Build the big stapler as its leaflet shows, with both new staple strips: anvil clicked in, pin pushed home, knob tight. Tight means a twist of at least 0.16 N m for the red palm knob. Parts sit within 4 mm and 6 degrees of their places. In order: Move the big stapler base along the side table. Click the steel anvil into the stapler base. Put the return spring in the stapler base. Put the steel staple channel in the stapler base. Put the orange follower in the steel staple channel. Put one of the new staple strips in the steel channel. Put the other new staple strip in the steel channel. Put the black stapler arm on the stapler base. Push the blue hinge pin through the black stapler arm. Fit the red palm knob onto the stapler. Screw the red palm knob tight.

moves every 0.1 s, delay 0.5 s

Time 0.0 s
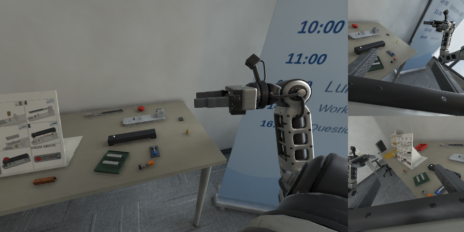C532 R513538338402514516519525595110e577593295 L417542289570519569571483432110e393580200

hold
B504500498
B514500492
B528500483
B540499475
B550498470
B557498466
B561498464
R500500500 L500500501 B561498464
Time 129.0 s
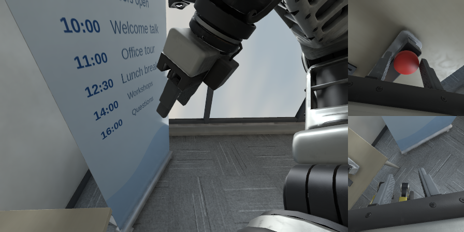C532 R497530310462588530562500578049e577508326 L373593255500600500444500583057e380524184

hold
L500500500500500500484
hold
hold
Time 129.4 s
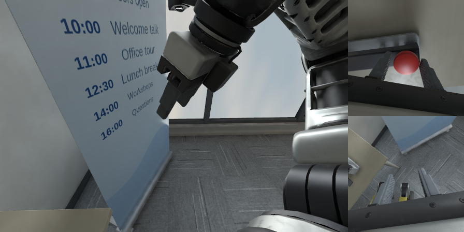C532 R497531310462588530562500578049e577509326 L373594255500600500405500530057e380524184

hold
L500500500500504500500
L500500500500523500500
L500500500500543500500e500500501
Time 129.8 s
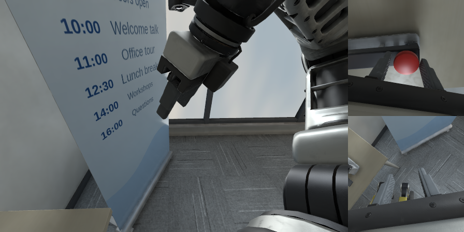C532 R497531310462588530562500578049e577509326 L373594255500600500404500529052e380524184

L500500500500552500500
L500500500500554500500
L500500500499554500500
L500500500499554500500e500499501
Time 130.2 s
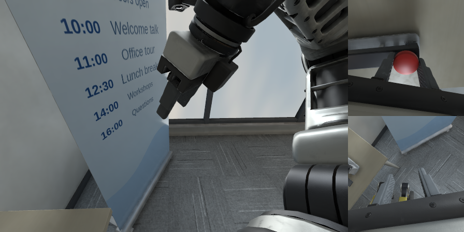C532 R497531310462588530562500578049e577509326 L373594255500600500405500531045e380524184

L500500500500554500500
L500500500500554500500
L500500500500554500500
L500500500500554500500e500499500
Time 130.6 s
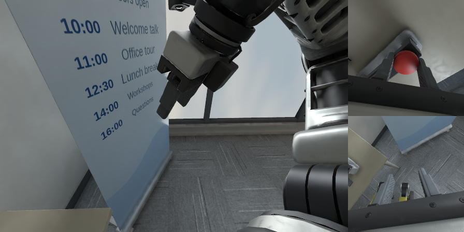C532 R497531310462588530562500578049e577509326 L373594255500600500449500586045e380524184

L500500499500554500500
L500500500500554501500
L500500500500554501500
L500500500500554500500e500500501
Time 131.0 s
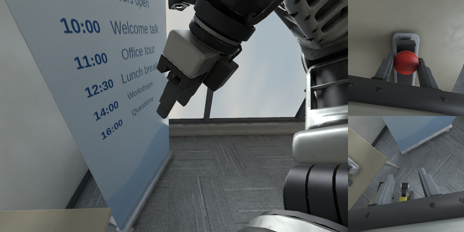C532 R497530310462588530562500578049e577509326 L373594255500600500527500596045e380525184

L499500500499554500500
L499500500500554501500
L500500500500554501500
L500500500500554501500e500499501
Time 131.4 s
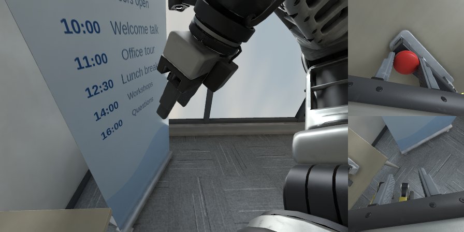C532 R497531310462588530562500578049e577509326 L373594255500600500588500547045e380525184

L500500500500554501500
L500500500500554500500
L500500500500553500500
L500500500500553500500e500500500
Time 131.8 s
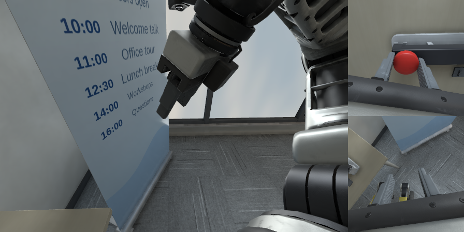C532 R497531310462588530562500578049e577509326 L373594255501600500595499468045e380526184

L500500500500554500500
L500500500500554500500
L500500500500554500500e500500501
L500500500500554500500
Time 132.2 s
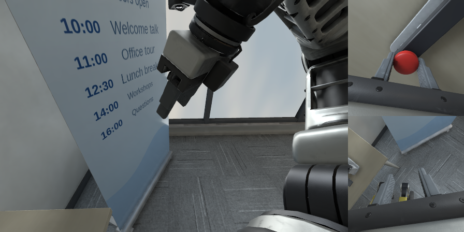C532 R497531310462588530562500578049e577509326 L373594255500600500542500409045e380526184

L500500500500554500500
L500500500499550500500
L500500500500532500500
Le500498501
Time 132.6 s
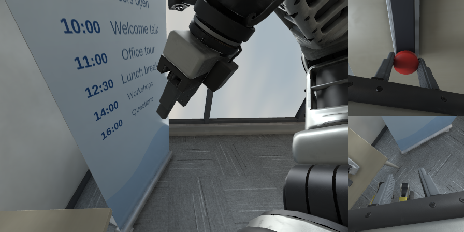C532 R497531310462588530562500578049e577509326 L373594255500600500464500407045e380527184

L500500500500502500500
hold
L500500500500500500512
hold
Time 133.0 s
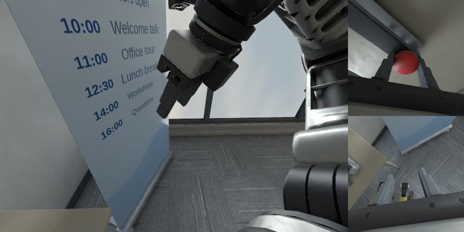C532 R497530310462588530562500578049e577509326 L373594255500600500408500460045e380527184

hold
hold
L500500500500496500500
L500500500500479500500
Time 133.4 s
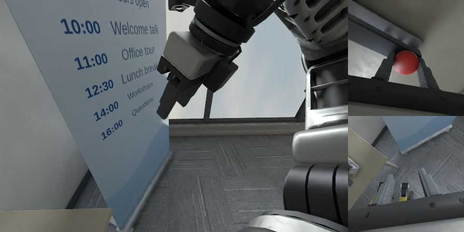C532 R497531310462588530562500578049e577509326 L373594255500600500405500470045e380527184

L500500500500461500500
L500500500500453500500
L500500499500451500500e500498501
L500500499500451500500
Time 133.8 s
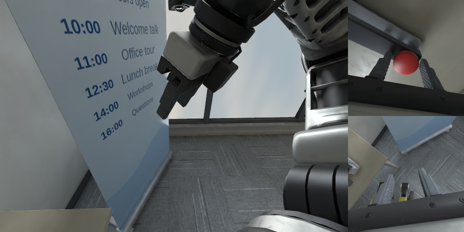C532 R497531310462588530562500578049e577509326 L373594255500600500405500470057e380527184

L500500500501451500500
L500501500501451500500e501498499
L500500500500451500500
L500499501500451500500
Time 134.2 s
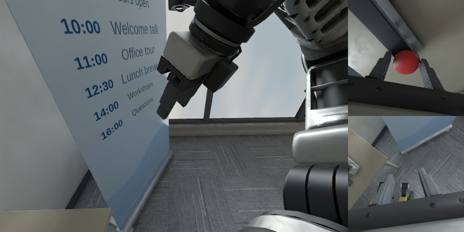C532 R497531310462588530562500578049e577509326 L373594255500600500430500429057e380527184

L500500500500451499500
L500500500500451500500
L500500500500451500500e500498501
L501500500500451500500
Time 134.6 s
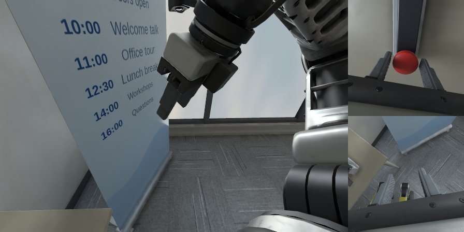C532 R497531310462588530562500578049e577509326 L373594254500600500496500400057e380526184

L500500500501451500500
L500500500501451500500e500498501
L500500500500451500500
L500500500500451500500
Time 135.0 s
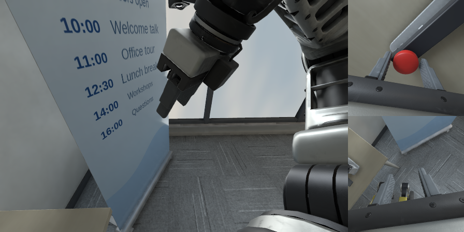C532 R497530310462588530562500578049e577508326 L373594254500600500565500424057e380526184

L500500500500454500500
L500500500500471500500
hold
L500500500500499500500
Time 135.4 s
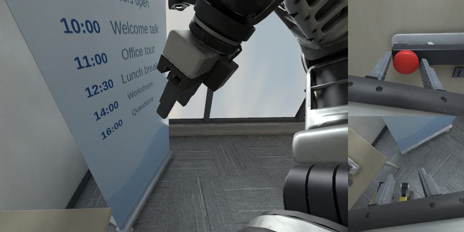C532 R497531310462588530562500578049e577509326 L373594255500600500600500496057e380525184

hold
L500500500500500500482
hold
hold
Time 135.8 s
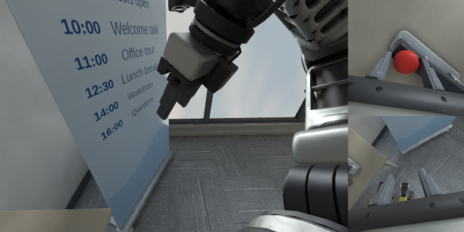C532 R497531310462588530562500578049e577509326 L373594254500600500588500547057e380526184

hold
L500500500500504500500
L500500500500521500500e501496499
L500500500500540500500
L500500500500549500500
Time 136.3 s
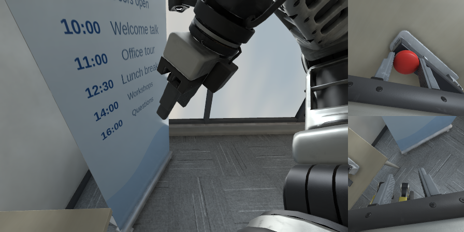C532 R497531310462588530562500578049e577509326 L373594254500600500588500548045e380526184

L500500500500551500500
L500500500500551500500
L500500500500551500500e500499500
L500500500500551500500
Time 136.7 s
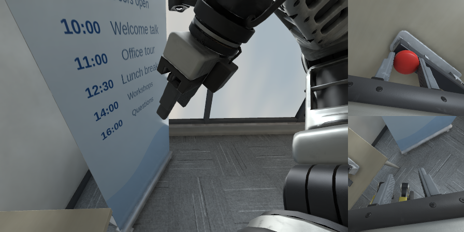C532 R497531310462588530562500578049e577509326 L373594254500600500593500536044e380525184

L500500500500551500500
L500500500500551500500
L500500500500551501500
L500500500500551501500e500499502
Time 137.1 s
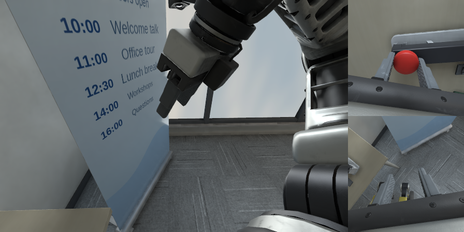C532 R497530310462588530562500578049e577508326 L373594255500600500589500454044e380525184

L500500500500551500500
L500500500499551500500
L500500499500549500500
L500500500500540500500
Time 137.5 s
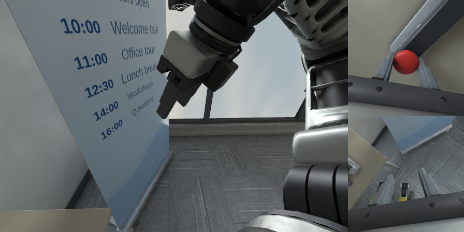C532 R497531310462588530562500578049e577509326 L373594255500600500541500409044e380526184

L500500500500531501500e500498502
L500500500500528500500
L500500499500527500500
L500500499499527501500
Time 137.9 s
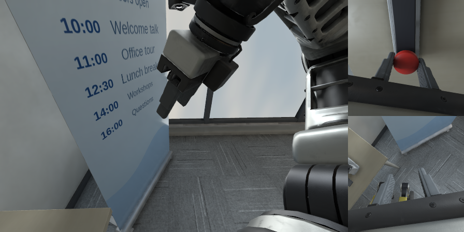C532 R497530310462588530562500578049e577509326 L373594255500600500466500406044e380526184

L500500499499526501500
L500500500500517500500
hold
L500500500500502500500
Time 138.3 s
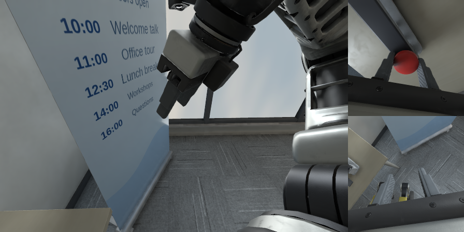C532 R497530310462588530562500578049e577509326 L373594255500600500424501435044e380526184

hold
L500500500500501500512
hold
hold
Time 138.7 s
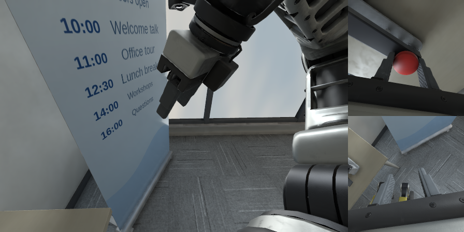C532 R497530310462588530562500578049e577509326 L373594254500600500407500463045e380527184

hold
hold
hold
L500489500
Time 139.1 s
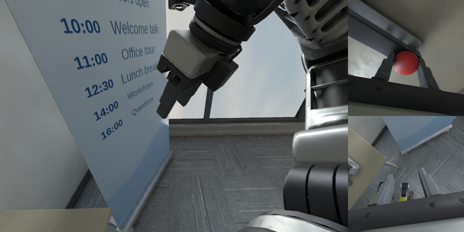C532 R497530310462588530562500578049e577509326 L373594255500600500407500464056e380527184

L500476499500500500517
L502466498
L506462496500500500519e503487495
L512465492
L517473488
L516487488
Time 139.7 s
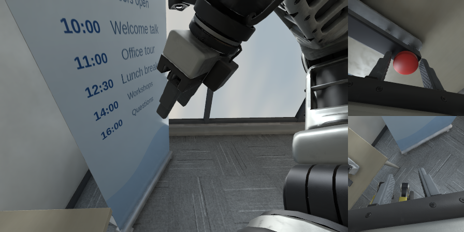C532 R497530310462588530562500578049e577509326 L373592255500600500406500465056e380527183

L512498491
L507502495
hold
hold
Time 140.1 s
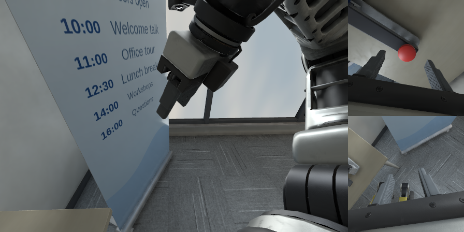C532 R497531310462588530562500578049e577509326 L376577253500600500406500465080e381522180

hold
hold
hold
hold
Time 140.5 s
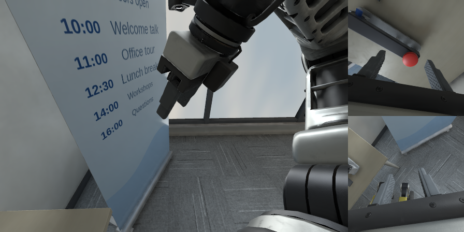C532 R497531310462588530562500578049e577509326 L381574249500600500406500465080e382523176

hold
hold
hold
hold
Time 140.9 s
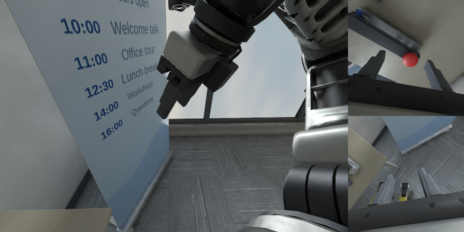C532 R497531310462588530562500578049e577509326 L381574249500600500406500465080e382523176

hold
hold
hold
hold
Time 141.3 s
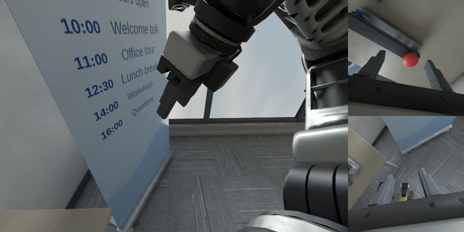C532 R497531310462588530562500578049e577509326 L381574249500600500406500465080e382523176

done
